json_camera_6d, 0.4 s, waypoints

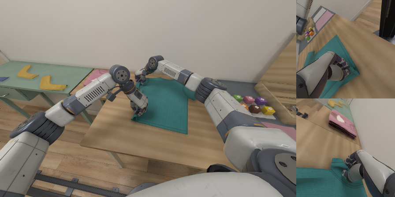R -56 -110 775, -3 68 73, -85 -40 34, 5, tips 16 41 121, 21 59 123, 4 62 124, -13 61 122, -28 63 109. L -58 73 548, -19 64 74, -94 -35 6, 0, tips 17 -45 123, 22 -56 127, 4 -51 124, -12 -48 122, -28 -50 109. Base. Head -18 46. Camera 494, 0 -70 -72
{"right": {"position": [-0.056, -0.110, 0.775], "rotation": [-0.526, 0.609, -0.593, -0.850, -0.404, 0.338], "gripper": 0.005, "thumb": [0.016, 0.041, 0.121], "index": [0.021, 0.059, 0.123], "middle": [0.004, 0.062, 0.124], "ring": [-0.013, 0.061, 0.122], "little": [-0.028, 0.063, 0.109]}, "left": {"position": [-0.058, 0.073, 0.548], "rotation": [-0.296, 0.686, -0.664, -0.936, -0.346, 0.061], "gripper": 0.000, "thumb": [0.017, -0.045, 0.123], "index": [0.022, -0.056, 0.127], "middle": [0.004, -0.051, 0.124], "ring": [-0.012, -0.048, 0.122], "little": [-0.028, -0.050, 0.109]}, "base": [0.000, 0.000, 0.000], "head": [-0.315, 0.803]}

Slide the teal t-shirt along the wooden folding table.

{"right": {"position": [-0.050, -0.104, 0.777], "rotation": [-0.522, 0.611, -0.595, -0.852, -0.399, 0.338], "gripper": 0.000, "thumb": [0.016, 0.047, 0.120], "index": [0.021, 0.054, 0.123], "middle": [0.004, 0.058, 0.124], "ring": [-0.013, 0.057, 0.122], "little": [-0.028, 0.059, 0.109]}, "left": {"position": [-0.058, 0.073, 0.549], "rotation": [-0.297, 0.686, -0.665, -0.936, -0.346, 0.061], "gripper": 0.000, "thumb": [0.016, -0.052, 0.120], "index": [0.021, -0.047, 0.122], "middle": [0.004, -0.050, 0.123], "ring": [-0.012, -0.048, 0.122], "little": [-0.028, -0.049, 0.109]}, "base": [0.000, -0.001, -0.001], "head": [-0.312, 0.803]}
